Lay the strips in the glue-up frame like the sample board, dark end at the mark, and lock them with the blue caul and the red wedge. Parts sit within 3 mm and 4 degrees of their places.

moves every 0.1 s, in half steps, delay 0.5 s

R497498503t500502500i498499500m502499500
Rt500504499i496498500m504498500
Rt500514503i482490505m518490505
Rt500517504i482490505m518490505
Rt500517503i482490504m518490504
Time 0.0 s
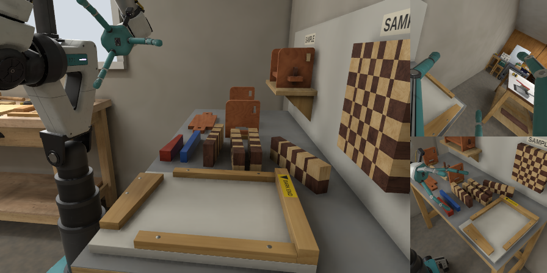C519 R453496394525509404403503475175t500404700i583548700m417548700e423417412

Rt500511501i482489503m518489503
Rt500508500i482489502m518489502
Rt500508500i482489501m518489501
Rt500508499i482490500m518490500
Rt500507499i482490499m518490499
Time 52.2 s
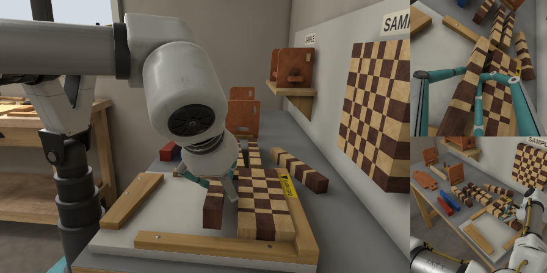C519 R512565364520573566598490482016t500465698i503503698m496502698e408496306

R498510499508500499500
hold
hold
hold
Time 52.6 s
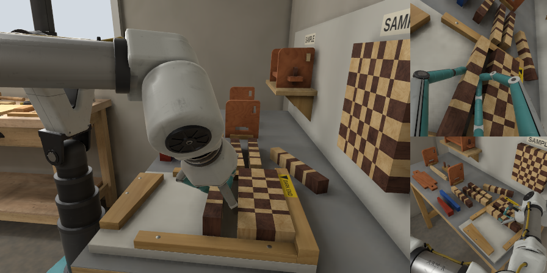C519 R512568365521569569598489481016t500465698i503503698m496502698e407498306

R497498503t500485500i507503502m494503501
Rt500483501
Rt500481501
Rt500491501
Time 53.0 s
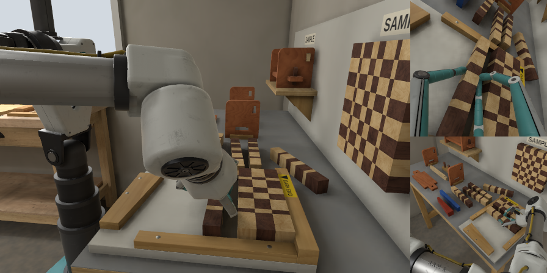C519 R512569364521567571598490480016t500465698i503503698m496502698e407500306

Rt500501500
Rt500505500
Rt500505500
hold
hold
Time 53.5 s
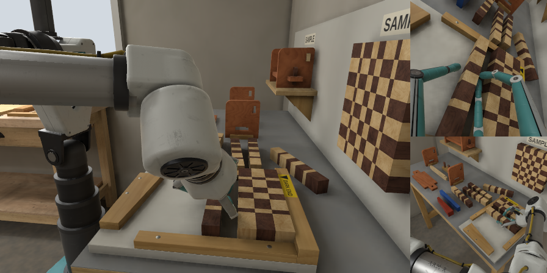C519 R512569364521567571598490480037t500446699i509505700m491505699e407500306

hold
R501482508493482481500
R501470514489464461500e500498500
R500464518485450447500e500498500
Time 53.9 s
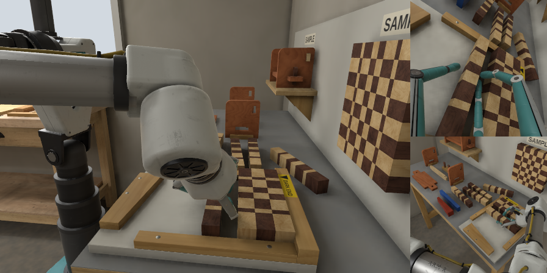C519 R512569364521567571598490480034t500451699i510505700m490505699e407500306

R504468520485452447500m501502501
R517480514489466464500m500503501
R532490506m500501500
R540496500
R539498497m500499500
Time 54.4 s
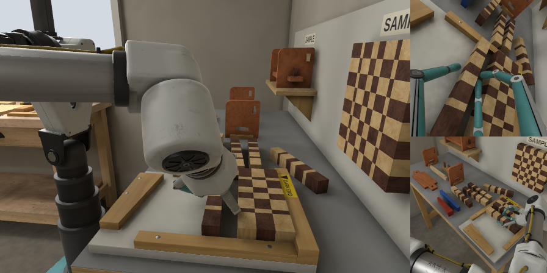C519 R512566366521567571597475494034t500451699i510505700m490503699e407499306

R528498498t500501501
R517498502
R507496501498500499500
Rt500501500
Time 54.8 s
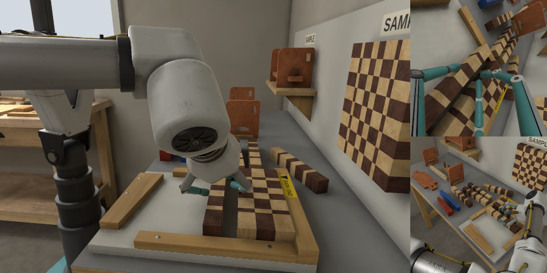C519 R516563367521567571589457514035t500451699i510505700m491506700e411500307

R500496503t500502499
Rt500503498
Rt500504498
R497498503t500505499
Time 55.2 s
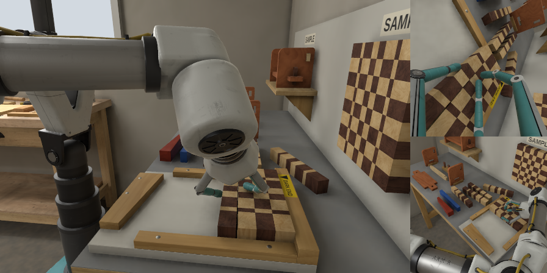C519 R521563366521567571589457514035t500450700i510505700m491506700e415500309

R489498504
R482496506t500505501
R483486504t500503502
R489474506t500499502
R500464521499500504500t500497500e507480504
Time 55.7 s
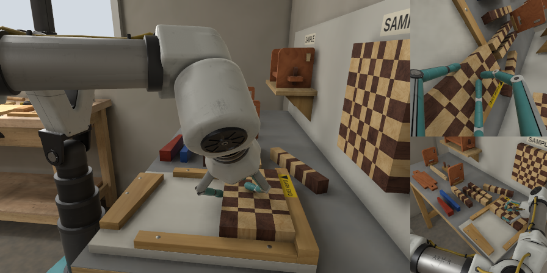C519 R521563366521567571589457514035t500450698i510505700m491506700e415500309

R510460543496502510500t500497499
R524470573494504519500
R534484595490506523500t500499500
R541496612491508526500e591470547
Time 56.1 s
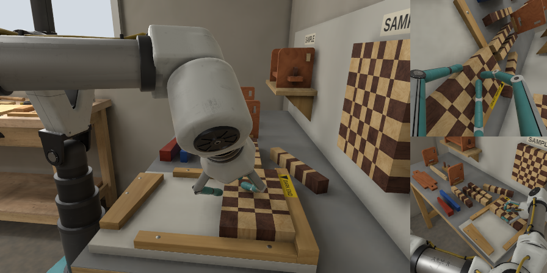C519 R519562367521567571589456514032t500455700i510505700m491506700e413500308

R542500616489508528500
R544502617489510528500
R544508617489510528500
R545510616489510528500e600484583
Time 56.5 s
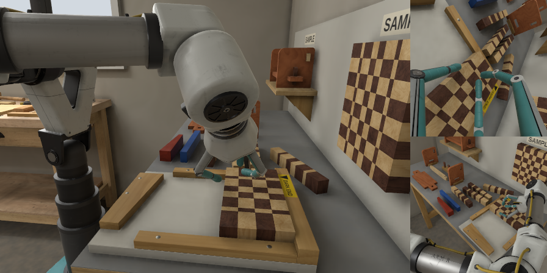C519 R522557375517570569592464514034t500451699i510505700m491506700e421495311

R544512617489510528500e599486593
R544512617489512525500e595488601
R542512616489512525500e589492608
R541510612489512525500e582500613
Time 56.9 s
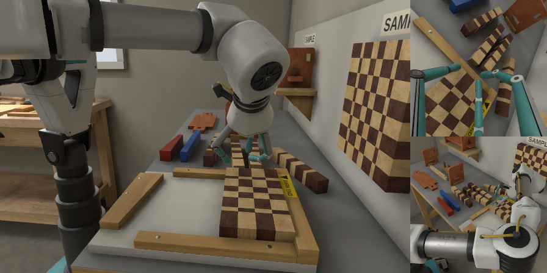C519 R529558395508577564598481511034t500451700i510505700m491506700e439490323

R539510605490512523500e572504615
R530510581493510518500
R520504557495506512500
R508502528
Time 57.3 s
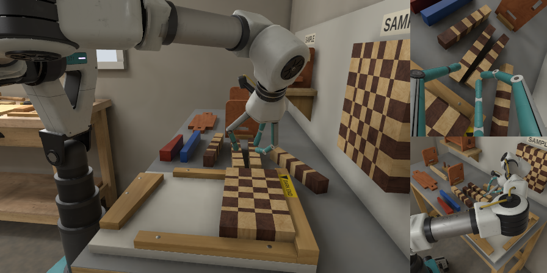C519 R537561415498581559600499505034t500451700i510505700m491506700e457487341

hold
hold
hold
R497496503
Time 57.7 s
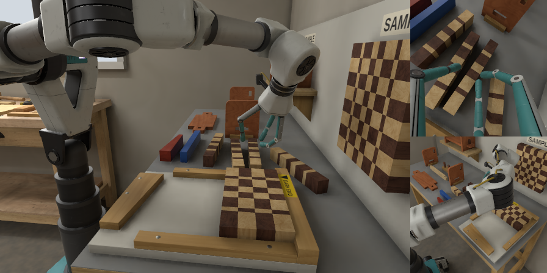C519 R544563432490583555599513498034t500451700i510505700m491506700e468487358

hold
hold
R500512503
R500528503498502499500
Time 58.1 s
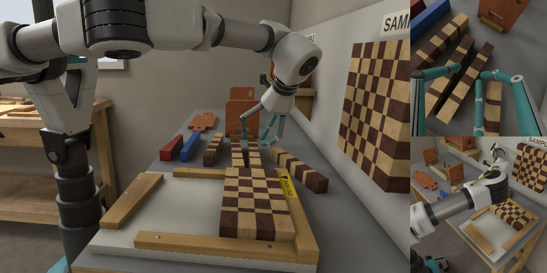C519 R544563434489583554599515498034t500451700i510505700m491506700e468488360

R499544504
R497550503
R497544503
R497532503
R500516503
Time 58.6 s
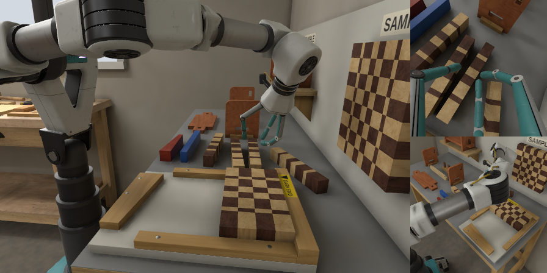C519 R544564434489583554599515497034t500451700i510505700m491506700e469489360

hold
hold
hold
Rt500503500i497499500m503498500
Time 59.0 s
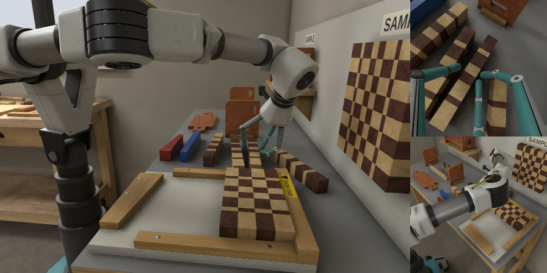C519 R544573434490584554599515497034t500451700i510505700m491506700e469494360

Rt500505500i495497500m505497500
Rt500505500m505497500
Rt500505500i495497500m504497500
Rt500505500
Rt500505500m503499499
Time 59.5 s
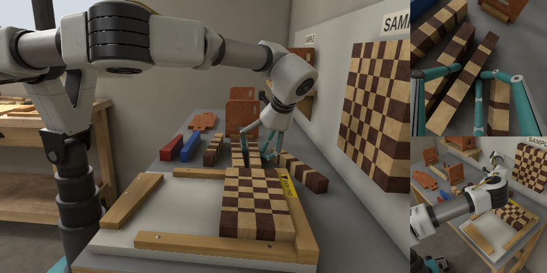C519 R545575434490584554599514497033t500452700i509505700m491505700e469494360

Rt500504499i494497497m507497497
Rt500513497i482491491m519490491
Rt500524494i469483482m531483482
Rt500530492i463480477m538480476
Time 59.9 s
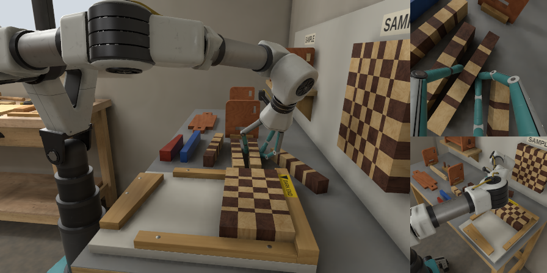C519 R545575434490584554599514497022t500458700i505502700m495502701e469494360

hold
Rt500529493i463479477m539479476
hold
hold
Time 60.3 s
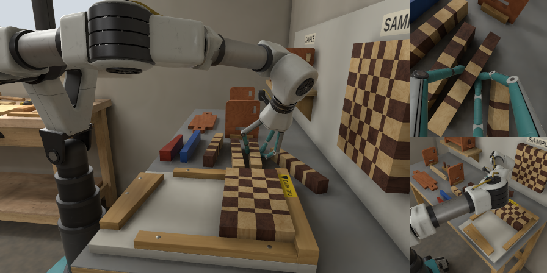C519 R545575434490584554599514497017t500462699i503501699m496501700e469494360

R497490500
R494476498
R488450487
R478430470
R466422447
R455428430499500502500
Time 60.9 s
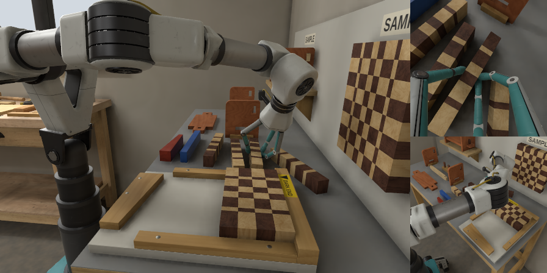C519 R545574434490584554599514496016t500464698i503502699m496501700e469494360

R446444416497500500500
R441462409496498502500e443474425
R438480404496498502500e441482425
R439488402e440492429
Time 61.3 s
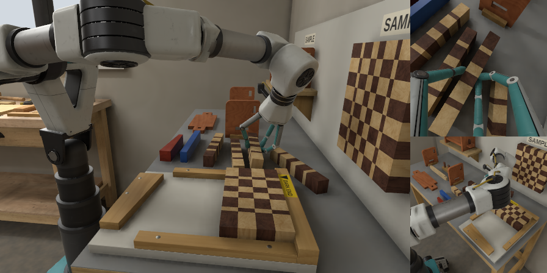C519 R542566431490584554599514496016t500464698i503502699m496502700e465489353

R437492401496500502500e435496428
R436490403496498502500e435496438
R435496401496498502500e435498441
R437498401496498502500
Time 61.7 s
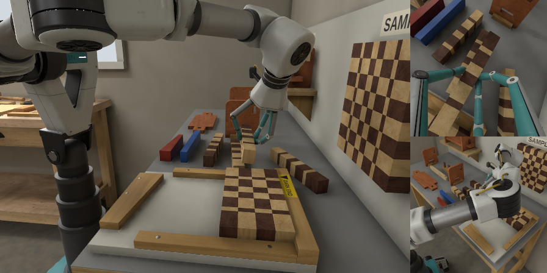C519 R533557415490585552599514496016t500464698i503502699m496502700e455483339

R437502401496500502500
R437506401496500502500
R439510405496500502500e436514455
R444512412496498502500e439512463
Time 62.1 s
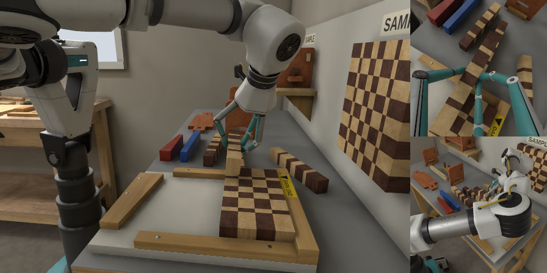C519 R522556397490586551599514496016t500464698i503502699m496502700e442482326

R455510432e456506475
R470506455
R484502478
hold
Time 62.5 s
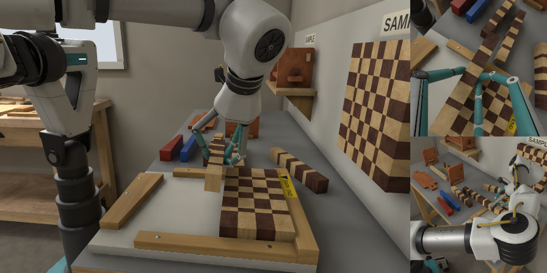C519 R510557378489587549599514496016t500464698i503502699m496502700e428484317

hold
R497496503497500500500
hold
hold
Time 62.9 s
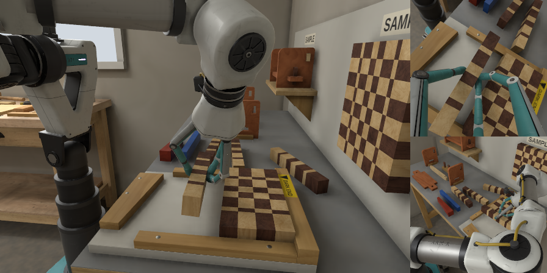C519 R503560366489587548599515497016t500464698i503502699m496502700e421485313

R500494506498504496500
R502494507497508492500
R500504506497508492500
R499518504497504495500
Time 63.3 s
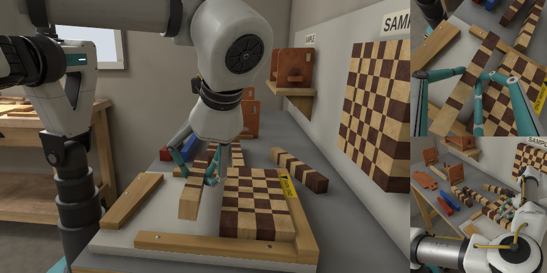C519 R502560365488587547599515497016t500464698i503502699m496502700e421484313

R497528503
R499530504
R498522509
R500514513
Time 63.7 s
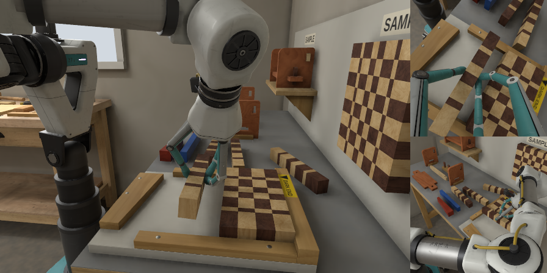C519 R503560366492588546599512494016t500464698i503502699m496502700e419484312

R501514511504500498500
R499516504508500499500
R497518497514500499500t500528493
R497516497513500498500
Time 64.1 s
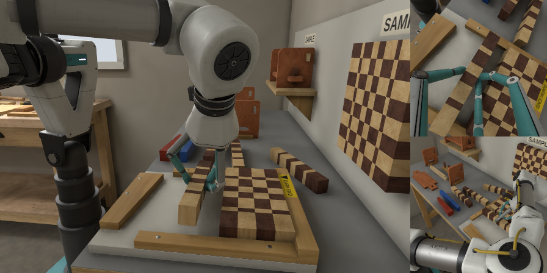C519 R503565366494589545599510493016t500464698i503502699m496502700e419486311

R497510497508500499500
hold
R499500502
hold
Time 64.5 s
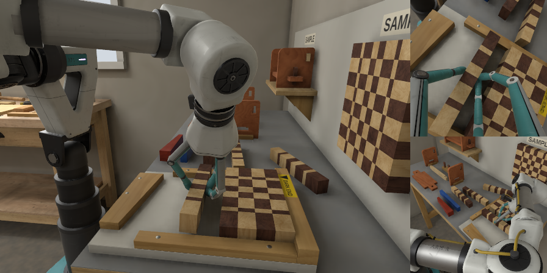C519 R503568367494587548599510493016t500464698i503502699m496501700e419489311

hold
Rt500485500i506504500m494504500
Rt500483501
Rt500481501
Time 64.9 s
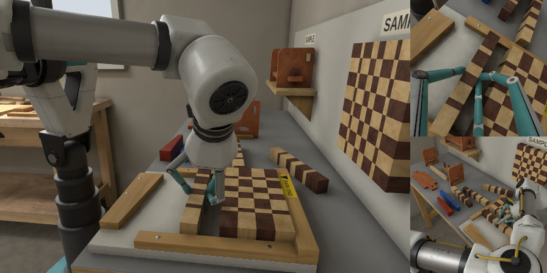C519 R503570366495585553599510494016t500464698i503502699m497501700e418491310

Rt500493501i503502501
Rt500503500
Rt500506500
hold
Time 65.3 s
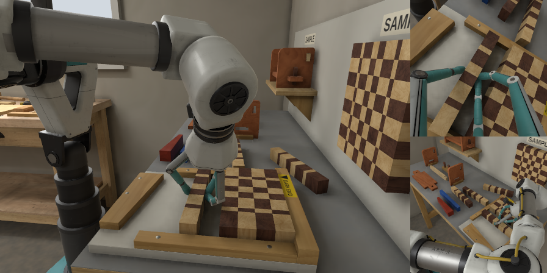C519 R503570366495585552599510494028t500453698i506503699m493503699e418491310

hold
hold
R495486515498472469500e477502490
R492472528497442439500e449504480
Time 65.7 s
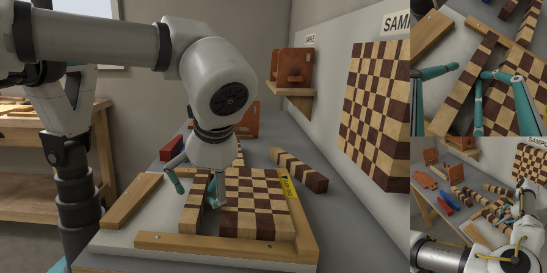C519 R503570366495585552599510494035t500449699i509505700m491505700e418491310

R486464535493422417500e432512475
R487462534490422417500e429512475
R507476522492444442500
R532486509
R550496501
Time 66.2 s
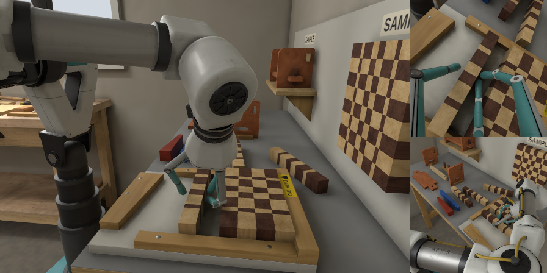C519 R503569367498586552600500503034t500450699i509505700m491505700e415491309

R552500498t500501501
R538498499t500502501
R521496500t500503501
Rt500502500
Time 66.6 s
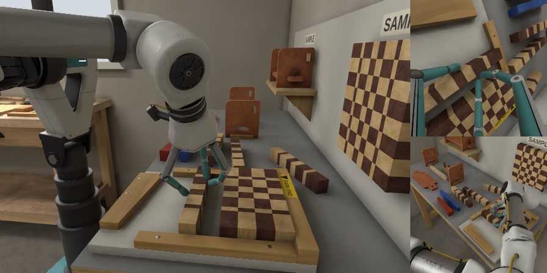C519 R504564372515585550581461543035t500450699i509505700m491505700e408492307

Rt500501500
Rt500501499
hold
Rt500503498
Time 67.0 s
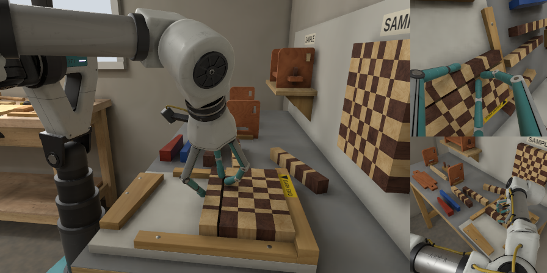C519 R512564371515585550580460545034t500451700i509505700m491505700e414492309

Rt500504498
R492498503t500505499
R483496504t500505501
R482486506t500504502
R489474506t500500503
R507460514502502501500t500497501
R527454526503506503500t500497499
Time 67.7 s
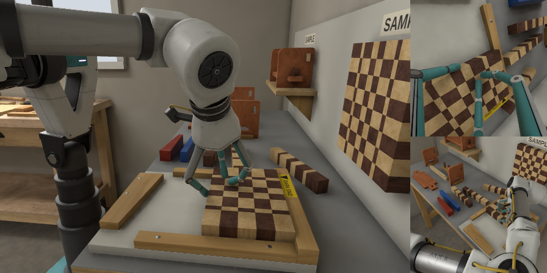C519 R513564371515585550580460544034t500451698i509505700m491505700e414492309

R553462543505510504500t500498499e553480525
R575476557506512505500e575480536
R590488564508514507500t500499500
R594498568509516508500
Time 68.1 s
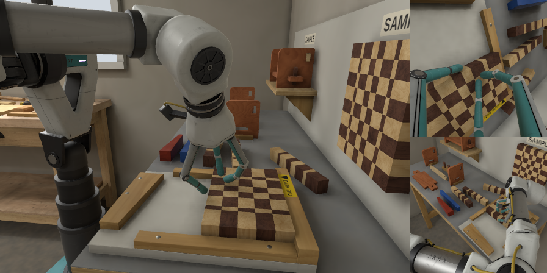C519 R511561372515585550580460544032t500454701i509505700m491505700e413491308

R596500570508518507500
R594502568508518507500
R594504568508518507500e588506566
R594512568508518507500e583508569
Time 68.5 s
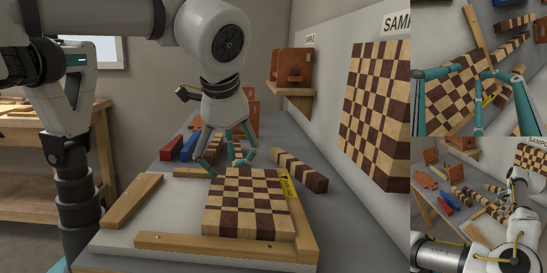C519 R521555379516584552584461538034t500451700i509505700m491505700e425488314

R596518570508518507500
R594520568508518507500
R590520567508516507500
R584520562505516507500
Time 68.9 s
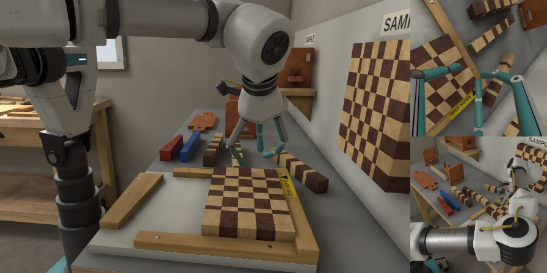C519 R539556391517582554589464527034t500451700i509505700m491505700e442489325

R563518549503512505500
R544510535502510501500e536514553
R521504518e516502527
Re508500512
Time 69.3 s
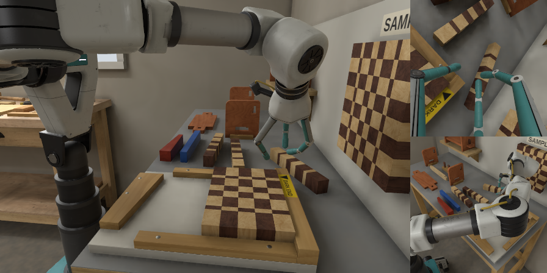C519 R557559403518580557593468516034t500451700i509505700m491505700e457492339

hold
R496498502500500500500
hold
R497500503
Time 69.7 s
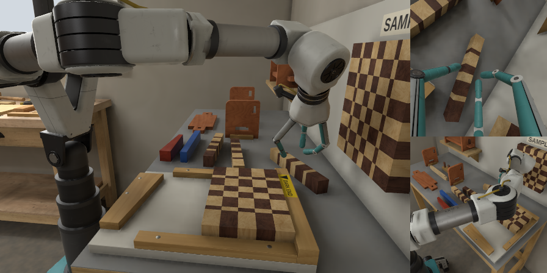C519 R568562411519580557595471509034t500451700i509505700m491505700e464494350

R497512503
R497526503
R497542503
R499550502
R497546503
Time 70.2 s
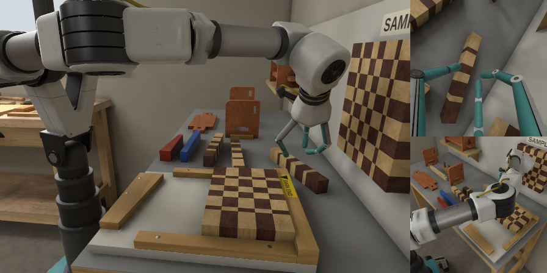C519 R569562411520580557595471508034t500451700i509505700m491505700e464494350

R497532503500500500500
R497516503
hold
hold
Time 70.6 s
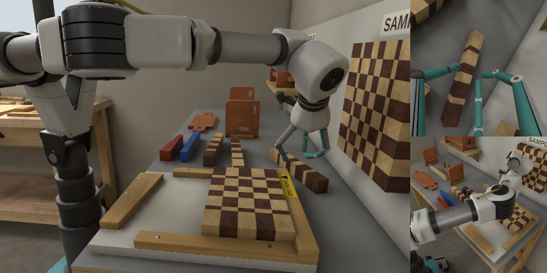C519 R569568411520580557595471508034t500451700i509505700m491505700e465498350

hold
Rt500506500i498499500m502499500
Rt500511500
R497498503t500512500
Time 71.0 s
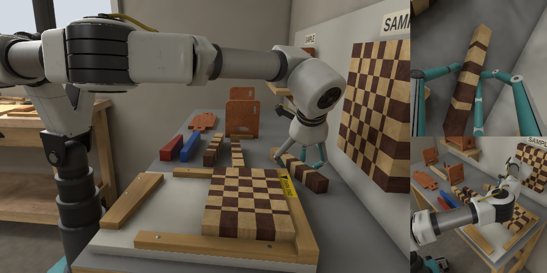C519 R569574411520579557595471508034t500451700i509505700m491505700e465501350

Rt500512500
Rt500506499i490494496m510494496
Rt500516495i477485488m523486488
Rt500527491i466479479m534479479
Rt500528492i467480480m533480480
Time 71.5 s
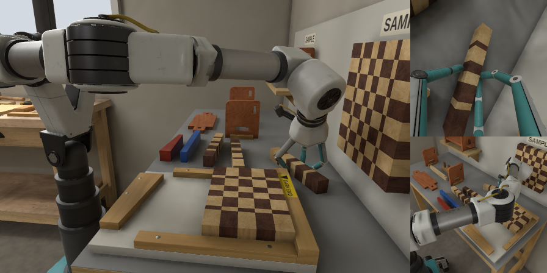C519 R569574411520580557595471508025t500461700i508505700m492505700e465501350

Rt500529492i465480479m534480480
Ri466480480
hold
hold
